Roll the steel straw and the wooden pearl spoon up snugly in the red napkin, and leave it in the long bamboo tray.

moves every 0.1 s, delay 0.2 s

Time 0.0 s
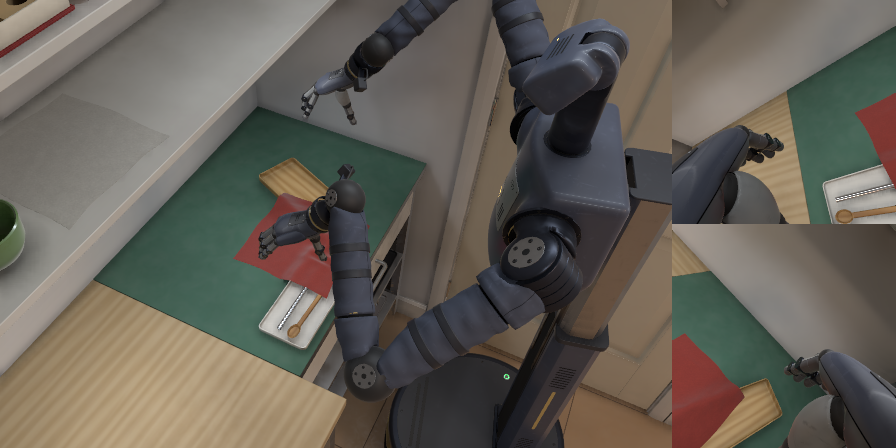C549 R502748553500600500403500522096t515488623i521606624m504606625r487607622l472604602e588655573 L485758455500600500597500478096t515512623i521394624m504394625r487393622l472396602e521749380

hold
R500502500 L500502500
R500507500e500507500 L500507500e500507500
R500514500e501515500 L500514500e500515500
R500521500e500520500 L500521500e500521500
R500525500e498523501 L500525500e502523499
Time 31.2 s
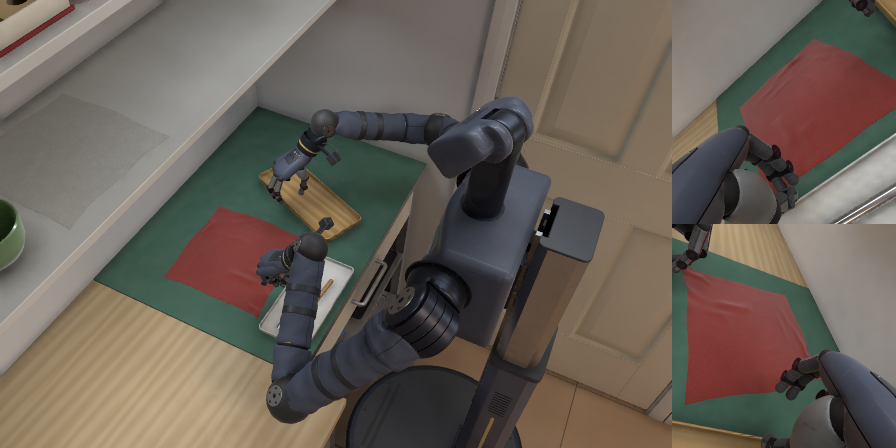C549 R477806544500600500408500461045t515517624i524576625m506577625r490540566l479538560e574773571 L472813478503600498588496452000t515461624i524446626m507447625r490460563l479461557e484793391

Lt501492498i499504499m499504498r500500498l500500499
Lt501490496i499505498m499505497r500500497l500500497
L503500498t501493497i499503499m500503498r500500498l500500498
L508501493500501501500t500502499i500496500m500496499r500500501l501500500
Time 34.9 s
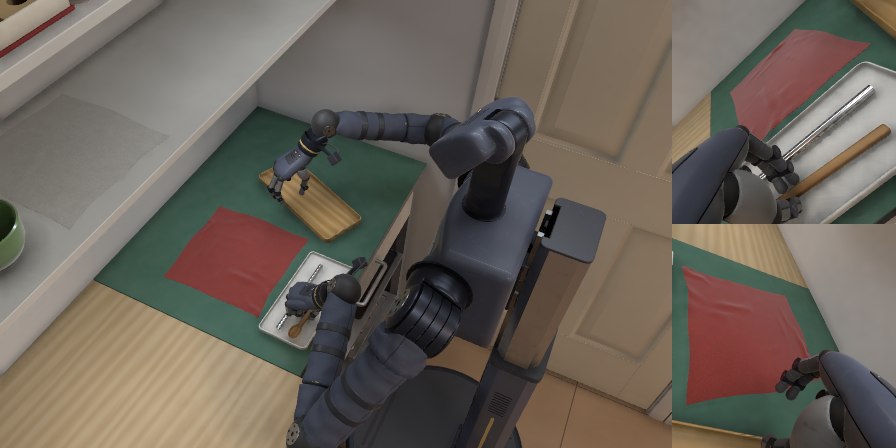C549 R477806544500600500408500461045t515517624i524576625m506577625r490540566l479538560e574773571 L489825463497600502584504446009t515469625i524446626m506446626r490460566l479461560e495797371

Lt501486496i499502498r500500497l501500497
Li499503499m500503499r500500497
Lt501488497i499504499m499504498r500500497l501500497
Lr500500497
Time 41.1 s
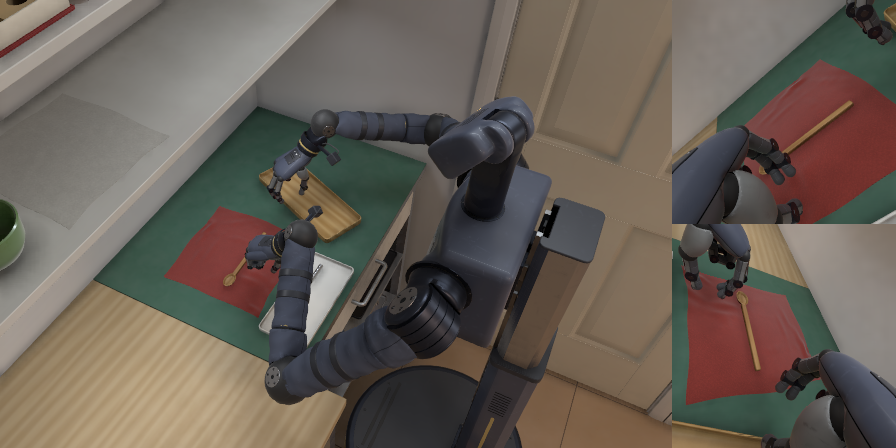C549 R477806544500600500408500461045t515517624i524576625m506577625r490540566l479538560e574773571 L470815486498600502588503453022t515472624i524435625m506435625r490459566l478461560e485795396

L528501483
L516501490499500498500
hold
hold
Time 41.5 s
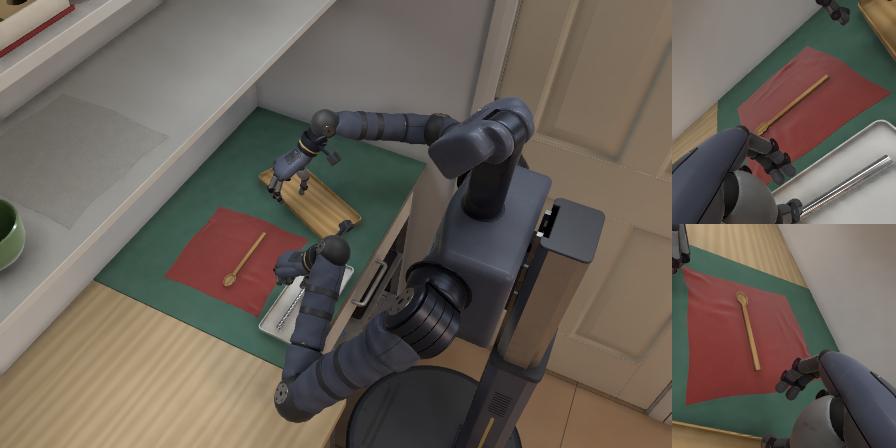C549 R477806544500600500408500461045t515517624i524576625m506577625r490540566l479538560e574773571 L485815477498600501588502453022t515472624i524435625m506435625r490459566l478461560e489798392

hold
L501500500
L501505500
L500513500
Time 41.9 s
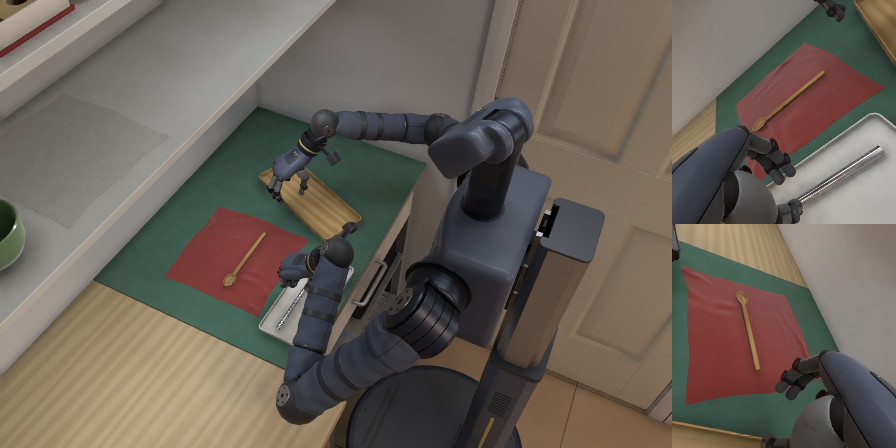C549 R477806544500600500408500461045t515517624i524576625m506577625r490540566l479538560e574773571 L485815476500600500588500453022t515472624i524435625m506435625r490459566l478461560e489798392

L499518500
L499519500500501501500
L499518500
L500515500
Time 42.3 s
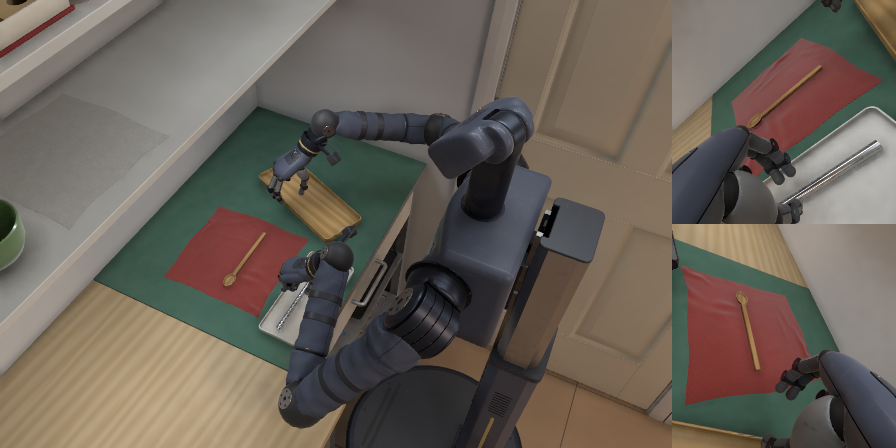C549 R477806544500600500408500461045t515517624i524576625m506577625r490540566l479538560e574773571 L485821476500600500588500453022t515472624i524435625m506435625r490459566l478461560e491799389

L500509500
L500504499
hold
hold
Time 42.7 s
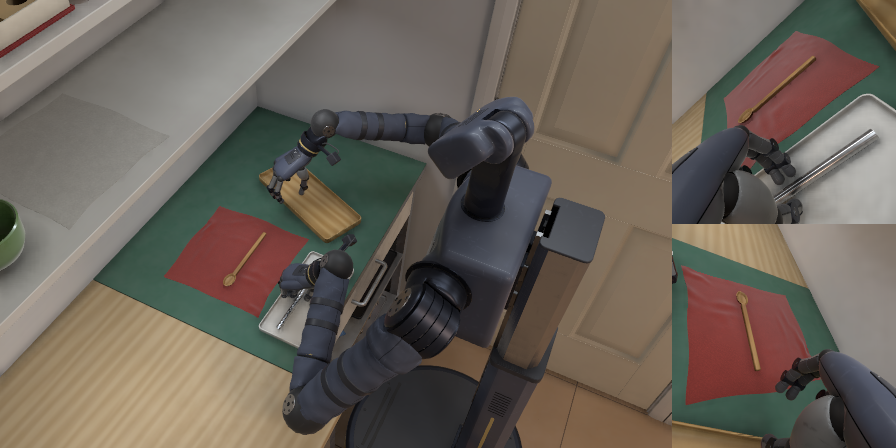C549 R477806544500600500408500461045t515517624i524576625m506577625r490540566l479538560e574773571 L485826476499600500588501452022t515472624i524435625m506435625r490459566l478461560e492800388

Lt499497500i500504500m500504500
Lm500505500
Li500504500m500505500
Lt500496500i500505500m500505500
L499503500t500496500m500505500
